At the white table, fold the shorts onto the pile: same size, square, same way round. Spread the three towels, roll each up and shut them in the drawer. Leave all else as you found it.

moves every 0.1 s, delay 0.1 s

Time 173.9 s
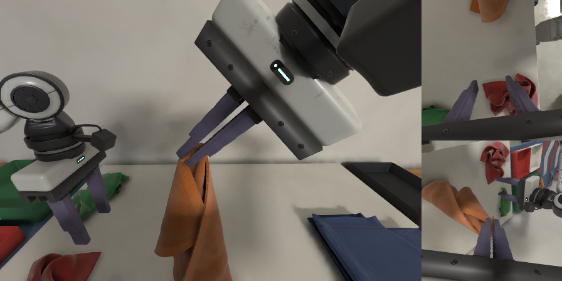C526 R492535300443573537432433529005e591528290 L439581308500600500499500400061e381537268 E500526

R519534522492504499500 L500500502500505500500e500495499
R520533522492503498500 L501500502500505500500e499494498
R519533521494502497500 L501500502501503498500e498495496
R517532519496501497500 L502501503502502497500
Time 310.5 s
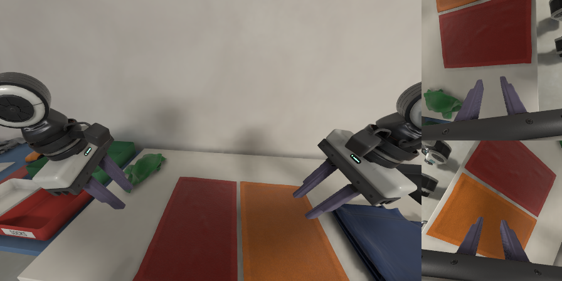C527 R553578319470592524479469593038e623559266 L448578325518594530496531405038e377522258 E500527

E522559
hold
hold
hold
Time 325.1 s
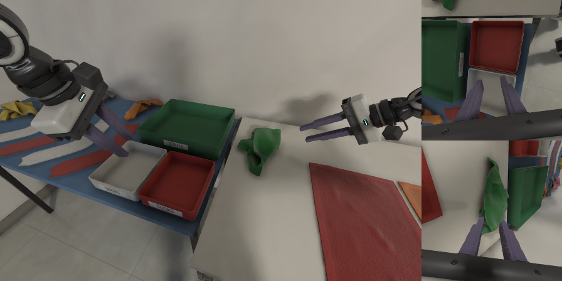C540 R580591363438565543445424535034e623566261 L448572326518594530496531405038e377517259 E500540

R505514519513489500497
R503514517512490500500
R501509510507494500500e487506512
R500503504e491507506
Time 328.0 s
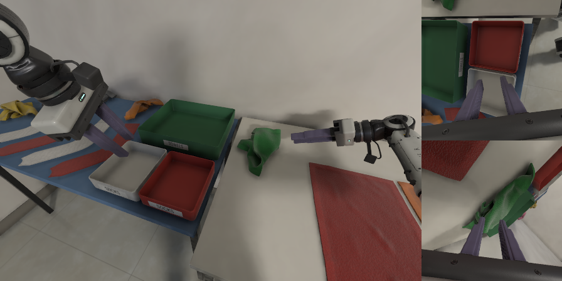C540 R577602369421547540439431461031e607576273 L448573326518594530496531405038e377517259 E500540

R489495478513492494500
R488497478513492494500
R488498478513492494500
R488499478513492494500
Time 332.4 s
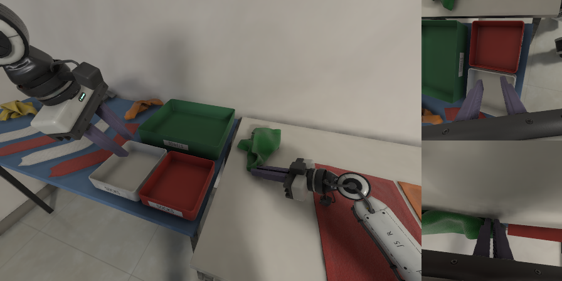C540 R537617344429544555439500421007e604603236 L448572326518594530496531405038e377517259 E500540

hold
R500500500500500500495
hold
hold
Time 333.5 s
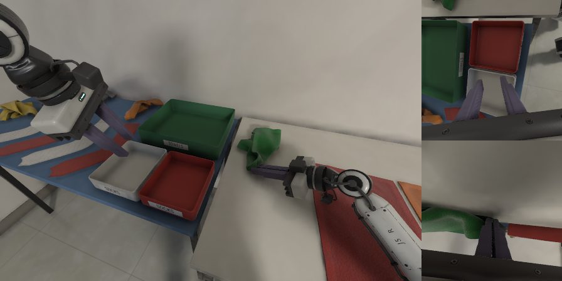C540 R537615344431548554439501421002e606602238 L448572326518594530496531405038e377517259 E500540

R501481501496499489500
R501481500495499489500e502487526
R502479500495499489500
R502479501496499489500
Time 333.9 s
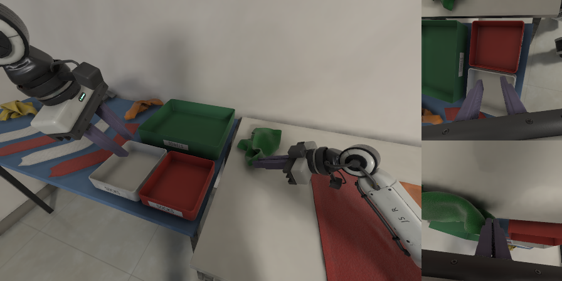C540 R538607345439561550441506420002e608596249 L448572326518594530496531405038e377517259 E500540

R502479501497499489500
R502478500498499489500
R502477500499499488500
R503477500500499488500
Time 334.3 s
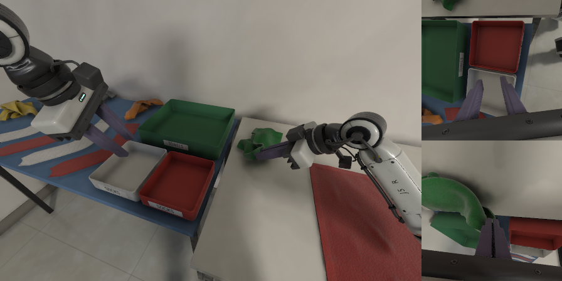C540 R539598345449573546443511419002e608588261 L448573326518594530496531405038e377517259 E500540

R503476501500499488500
R503476501500499488500
R503475500500500488500
R504474499500500488500
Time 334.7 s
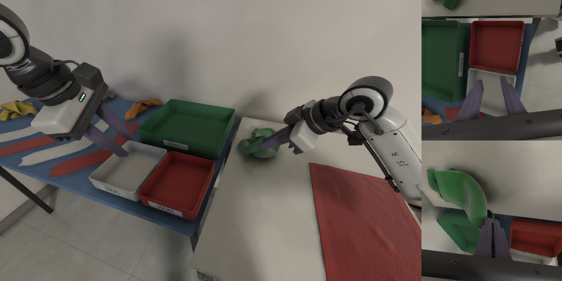C540 R540587345463581545447521418002e606579272 L448573326518594530496531405038e377517259 E500540

R504474499500499488500e497468521
R503475500500499489500e500463518
R503475500500499489500e500461516
R503474499501499489500e498464514
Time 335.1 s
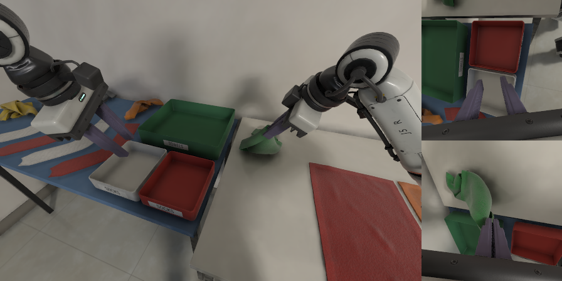C540 R542576345478587545452530418002e604566281 L448573326518594530496531405038e377517259 E500540

R503474499502499491500e500468509
R502474499504499493500e500470506
R502474499505499494500e502471503
R502474498505499494500e501470502
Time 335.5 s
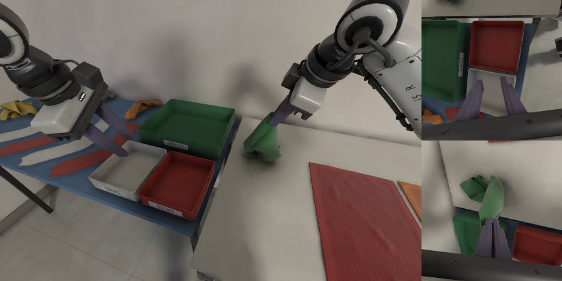C540 R543563344490587548458540419002e604548286 L448572326518594530496531405038e377517259 E500540

R502474498504499494500e502471501
R502473498504500494500e500469500
R501473497505500494500e499469499
R501473497505499494500e499472498
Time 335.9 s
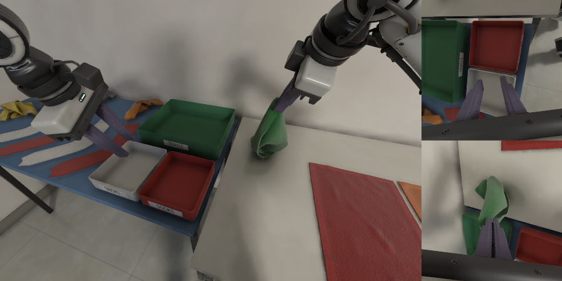C540 R544553343497585553462548421002e604538286 L448573326518594530496531405038e377517259 E500540

R501473497505499494500e499473497
R501473497505499494500e498469495
R501473496504499494500e496470495
R501472496504499494500e496471494
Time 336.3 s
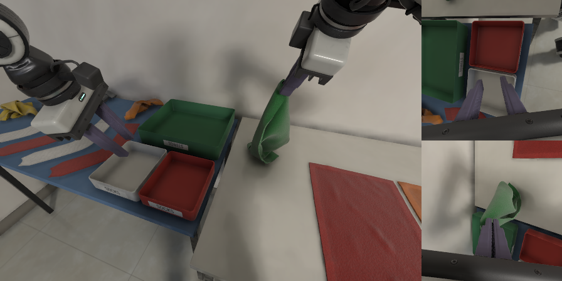C540 R544542342504581559468557424002e604525285 L448572326518594530496531405038e377517259 E500540

R501472496505499493500e496471492
R501473497505499494500e496472491
R500477497504499495500e496478493
R500483498503500496500e496484495
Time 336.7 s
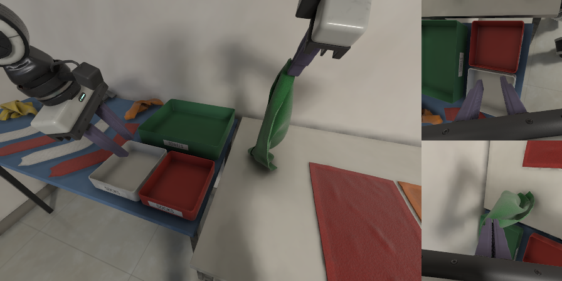C540 R545530340511576564474564428002e602513281 L448572326518594530496531405038e377517259 E500540

R500492499502500498500e498492497
hold
hold
hold
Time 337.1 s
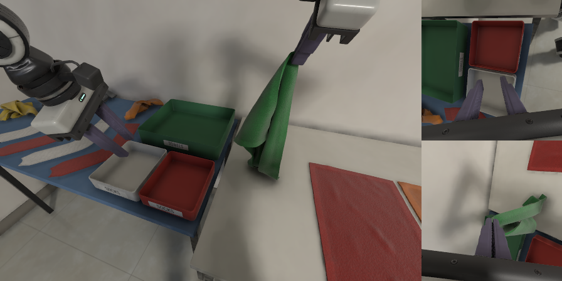C540 R544525340513574566476567430002e601509280 L448573326518594530496531405038e377517259 E500540

hold
hold
hold
hold
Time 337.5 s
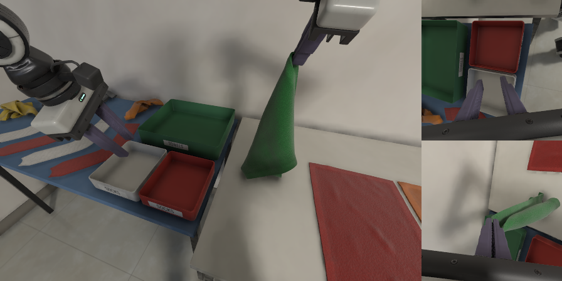C540 R544525340513574566476567430002e601509280 L448573326518594530496531405038e377517259 E500540

E491495
E470480
E445464
E433455
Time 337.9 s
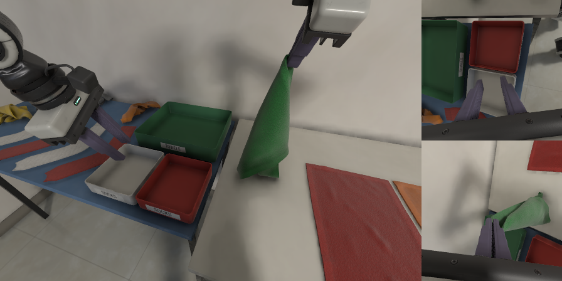C539 R540526341511574567479567429002e599509284 L444573323517594531500531405038e376518254 E498539

E443462
hold
hold
hold
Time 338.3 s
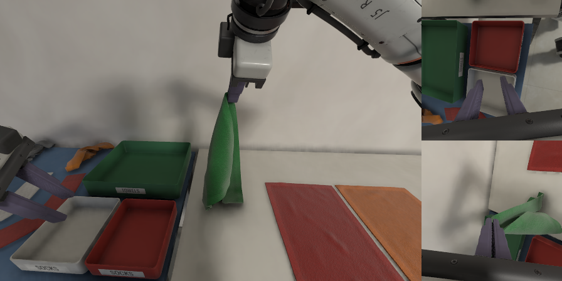C529 R511530346494574567497567426002e582513305 L422577306509594534523531408038e373522222 E484529

hold
hold
hold
hold
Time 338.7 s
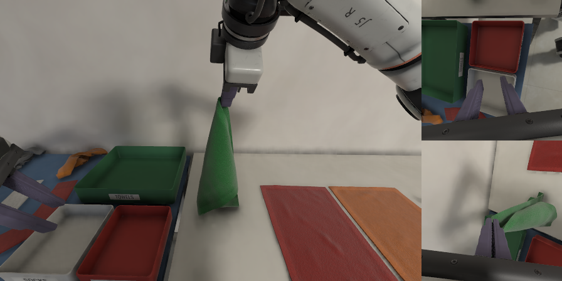C529 R509530347493574567498567426002e581514306 L421577304509594534525531408038e373522220 E483529

hold
hold
hold
hold
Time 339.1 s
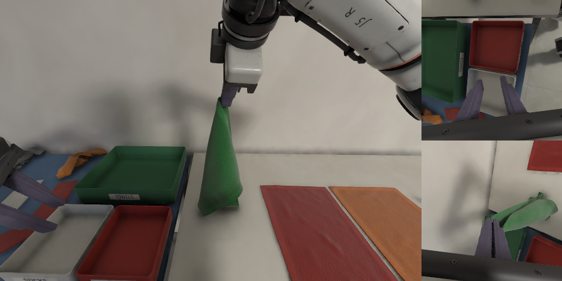C529 R509530347493574567498567426002e581514306 L421577304509594534525531408038e373522220 E483529

hold
hold
hold
hold
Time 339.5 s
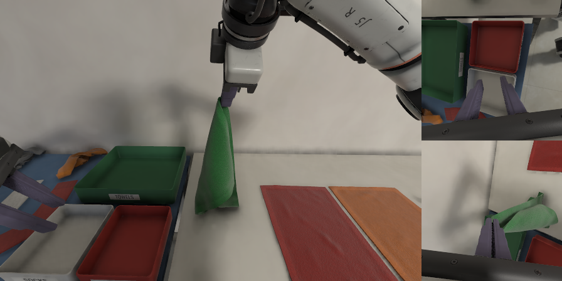C529 R509530347493574567498567426002e581514306 L421577304509594534525531408038e373522220 E483529

hold
hold
hold
hold
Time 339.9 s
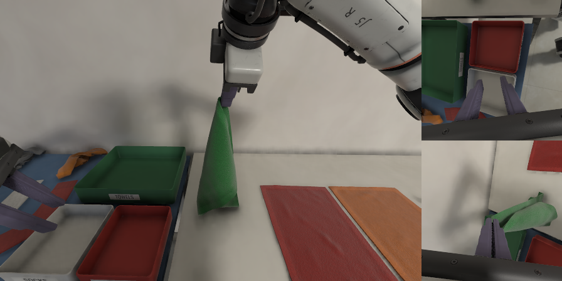C529 R509530347493574567498567426002e581514306 L421577304509594534525531408038e373522220 E483529

hold
hold
hold
hold
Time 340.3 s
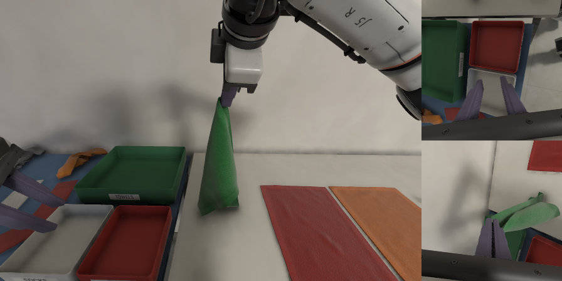C529 R509530347493574567498567426002e581514306 L421577304509594534525531408038e373522220 E483529

hold
hold
hold
hold
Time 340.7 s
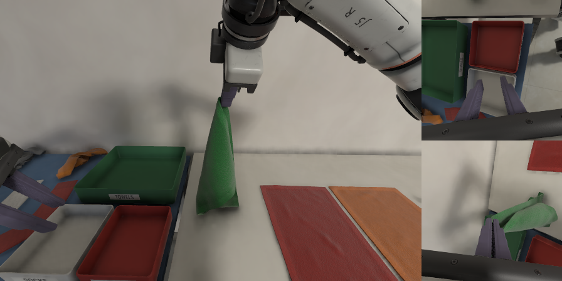C529 R509530347493574567498567426002e581514306 L421577304509594534525531408038e373522220 E483529

hold
hold
hold
hold
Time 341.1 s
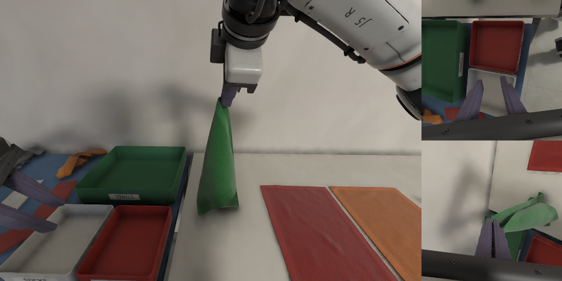C529 R509530347493574567498567426002e581514306 L421577304509594534525531408038e373522220 E483529

hold
hold
hold
hold
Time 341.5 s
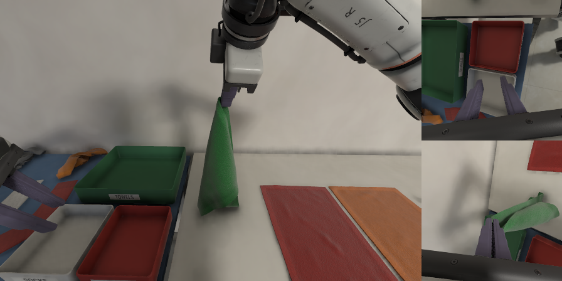C529 R509530347493574567498567426002e581514306 L421577304509594534525531408038e373522220 E483529

hold
hold
hold
hold
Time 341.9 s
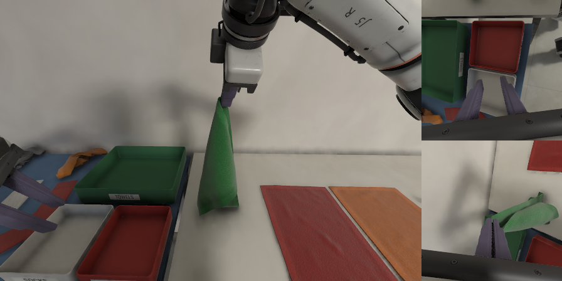C529 R509530347493574567498567426002e581514306 L421577304509594534525531408038e373522220 E483529

hold
hold
hold
L509502504502502497504
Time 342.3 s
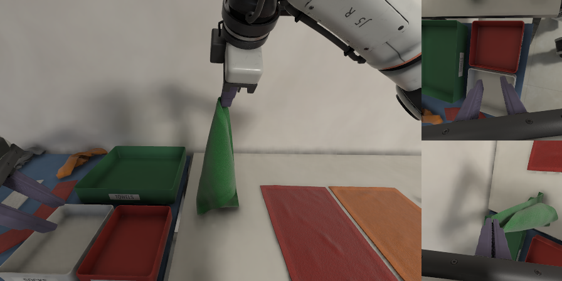C529 R509530347493574567498567426002e581514306 L421577304509594534525531408038e373522220 E483529

L519504508504505493508
L527506511505507491500
L532507514506508489503
L535507516507509487500
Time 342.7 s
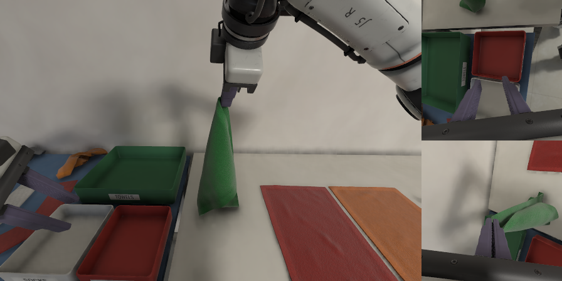C529 R509530347493574567498567426002e581514306 L430579308521590538521534408049e372525222 E483529

L535508516507509487503e500510508
L534508515507509488500
L535507515507509488503
L534507515507509487500
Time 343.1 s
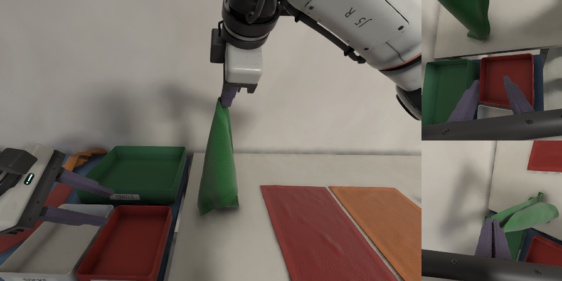C529 R509530347493574567498567426002e581514306 L443582314540582542516539409052e372529225 E483529

L534507515507509487504
L535508515507509487500
L534507515507508488500e505519517
L527506512506507490500e505516514
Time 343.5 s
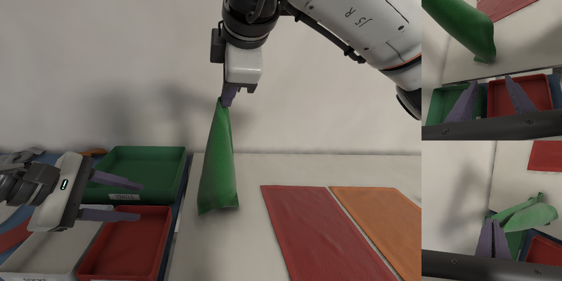C529 R509530347493574567498567426002e581514306 L458586321560568543512546412059e373537232 E483529

L519504509504505493500
L510502505502502496500
hold
hold
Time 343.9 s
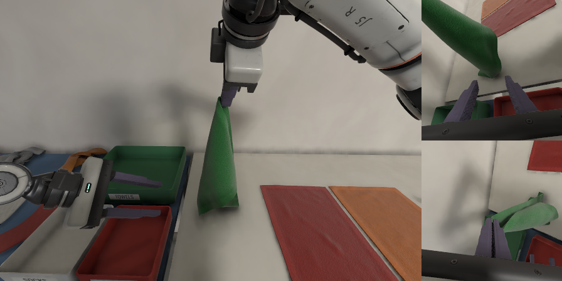C529 R509530347493574567498567426002e581513306 L467587325570558542510550414059e375543237 E483529

hold
hold
hold
R500497500501498497500
R500494500501495494500e500490495
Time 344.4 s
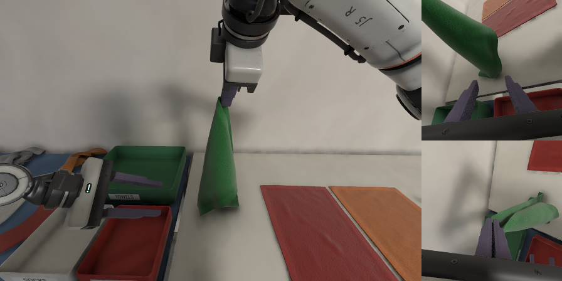C529 R509530347493574567498567426002e581513306 L467587325570558542510550414059e375543237 E483529

R500491501501492491500e500484492
R500489501502491489500e500482490
R500489500502490489500e500481489
R500488501502490489500e500482489
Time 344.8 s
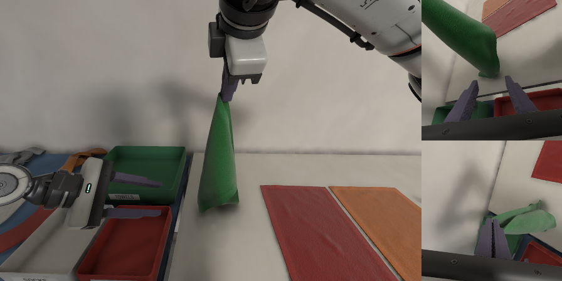C529 R509527347495574568514568428002e580508304 L467587325570558542510550414059e375543237 E483529

R500489501502490488500e499482489
R500489501502490488500e498483488 L500500500
R500489501502491489500e499485489
R500489501502491489500e497489492
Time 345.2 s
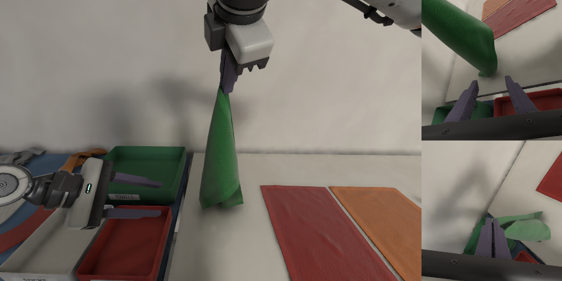C529 R509522347498572569536565433002e580500299 L467588325570558542510550414059e375543236 E483529

R500489501502490488500
R500489501502490488500
R500488501502491489500
R500488500502491489500e498490492
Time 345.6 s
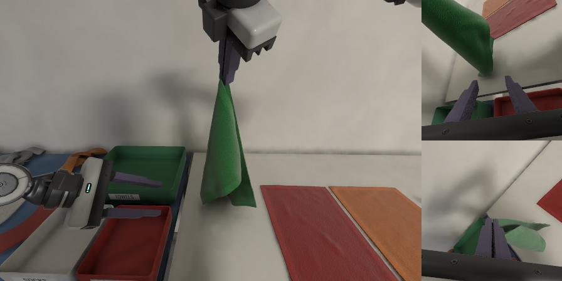C529 R509517348500570571556559442002e579496296 L467587325570558542510550414059e375543236 E483529

R500489501502490488500e499487489
R500489501502490488500e499490491
R500489501502490489500
R500489501502490489500
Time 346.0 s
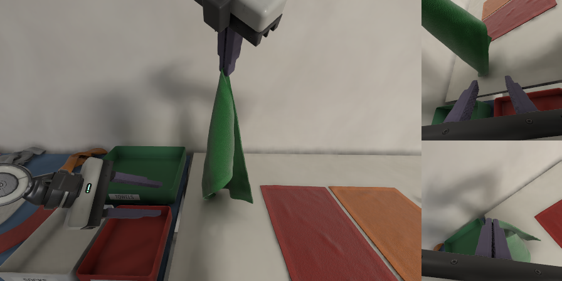C529 R509512348502568574575548454002e578492292 L467587325570558542510550414059e375543237 E483529

R500488501502491488500
R500489500502491488500
R500489501502490489500
R500489501502490489500
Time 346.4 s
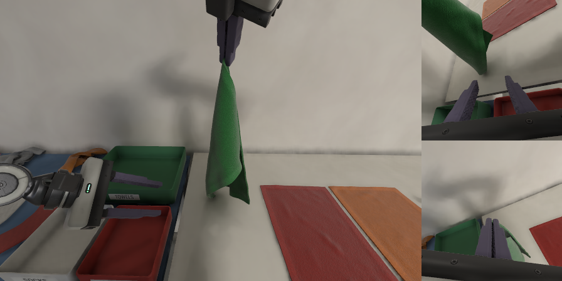C529 R509507349503565576588535467002e577490291 L467587325570558542510550414059e375543237 E483529

R500489501502491488500
R500489501503491488500
R500489501503490489500
R500489501502490489500
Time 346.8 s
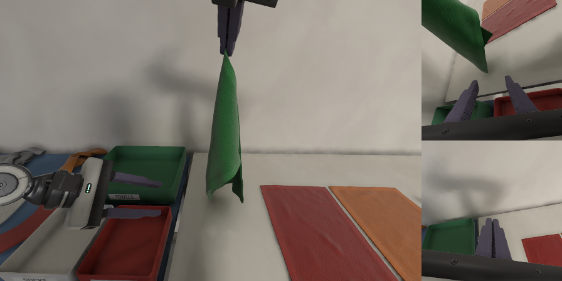C529 R509503349503562578595521479002e576489290 L467587325570558542510550414059e375543237 E483529

R500491501501492491500
R499494500501495493500
R500497500
hold
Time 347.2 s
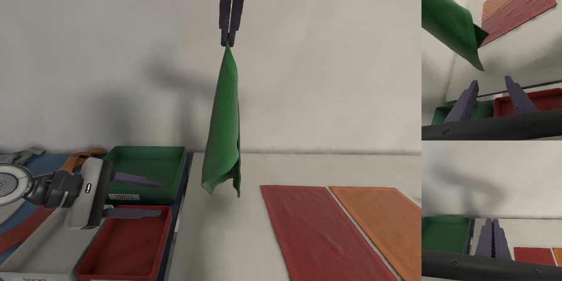C529 R509499349502560580599509491002e576488289 L467587325570558542510550414059e375543236 E483529

hold
R500500500500499500500
hold
hold
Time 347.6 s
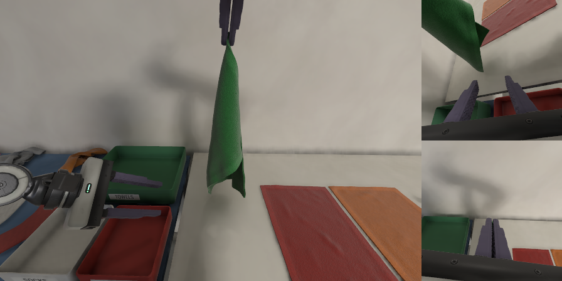C529 R509499349502560580599508492002e576488289 L467587325570558542510550414059e375543236 E483529

hold
hold
hold
hold
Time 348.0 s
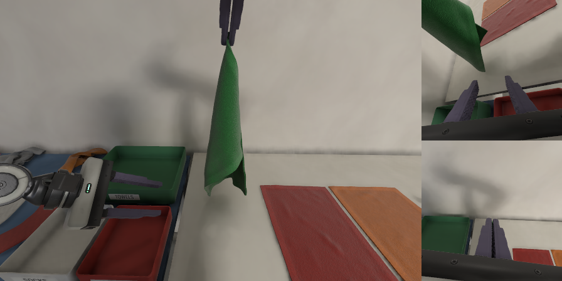C529 R509499349502560580599508492002e576488289 L467587325570558542510550414059e375543237 E483529

hold
hold
hold
hold
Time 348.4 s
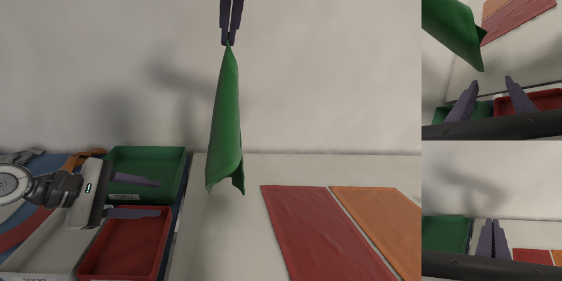C529 R509499349502560580599508492002e576488289 L467587325570558542510550414059e375543236 E483529

hold
hold
hold
hold
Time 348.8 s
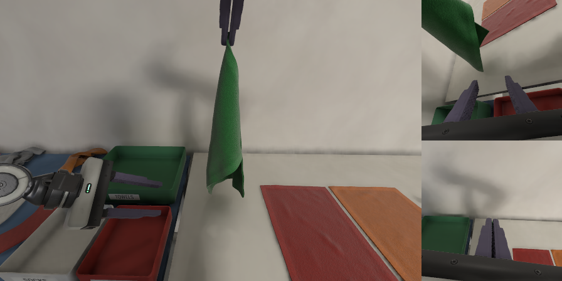C529 R509499349502560580599508492002e576488289 L467587325570558542510550414059e375543236 E483529

hold
hold
hold
hold
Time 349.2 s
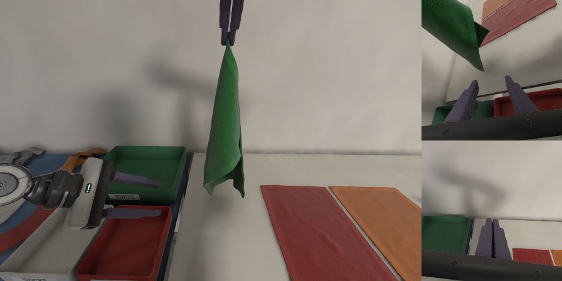C529 R509499349502560580599508492002e576488289 L467587325570558542510550414059e375543237 E483529

hold
hold
hold
hold
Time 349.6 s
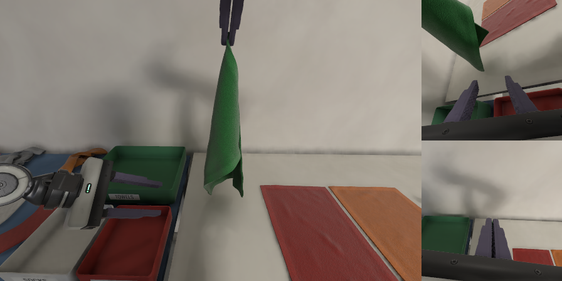C529 R509499349502560580599508492002e576488289 L467587325570558542510550414059e375543237 E483529

hold
hold
hold
hold
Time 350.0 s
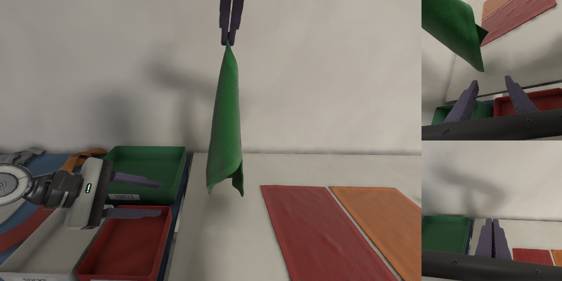C529 R509499349502560580599508492002e576488289 L467587325570558542510550414059e375543237 E483529

hold
hold
hold
hold
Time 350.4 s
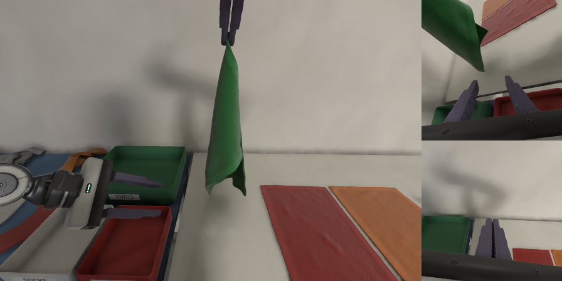C529 R509499349502560580599508492002e576488289 L467587325570558542510550414059e375543237 E483529

hold
hold
hold
hold
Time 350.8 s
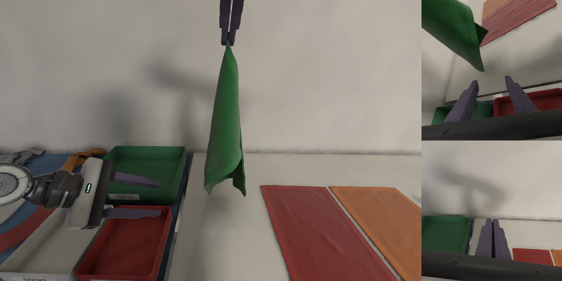C529 R509499349502560580599508492002e576488289 L467587325570558542510550414059e375543237 E483529

hold
hold
hold
hold
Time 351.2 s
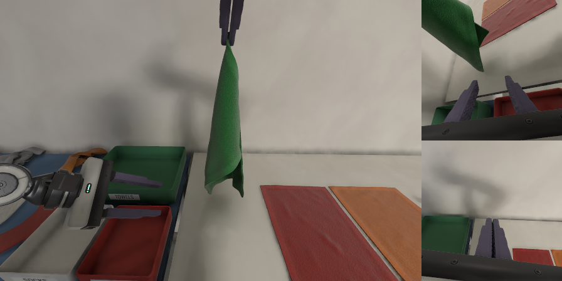C529 R509499349502560580599508492002e576488289 L467587325570558542510550414059e375543236 E483529

hold
L490498495499498502500
L480496488498496504497
L471493483497494506500
L465493480496492508500
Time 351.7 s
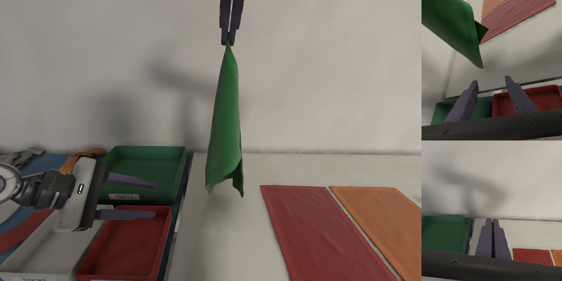C529 R509499349502560580599508492002e576488289 L461586322566561544512549414059e373540230 E483529

L462492479495491508500
L462492478495492508495e493487469
L463492478495492508500
L463492479495492508500
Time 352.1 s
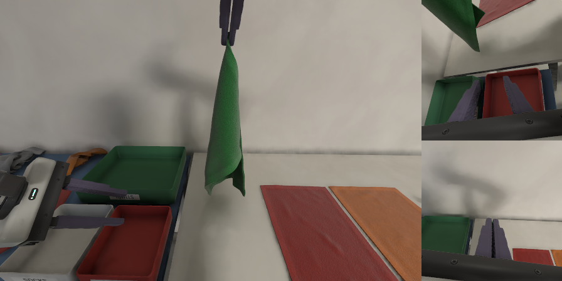C529 R509499349502560580599508492002e576488289 L447583314554570547517545413051e370536219 E483529

L462493479495491508500
L462493479495491509495
L462492479495492509500
L462492479495492508500
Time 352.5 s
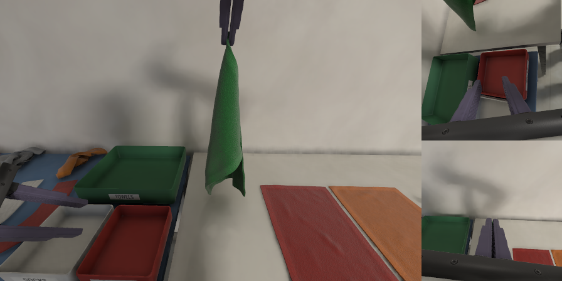C529 R509499349502560580599508492002e576488289 L431580304538579548524542412046e368535207 E483529

L462492479495492508500
L464492479495492508496
L471494483496493507500
L479496488497495505500
